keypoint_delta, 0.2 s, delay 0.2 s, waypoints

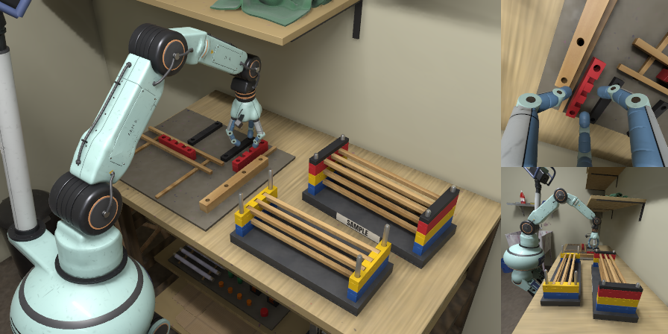R -47 935 1338, 0 100 -1, -72 0 69, 46, tips 0 -31 147, 27 15 147, -27 16 147. Base. Camera 1033, -2 61 79, 100 4 0

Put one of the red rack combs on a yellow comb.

R499506515507500504495499504t500500500i501500500m500500500 B500500500
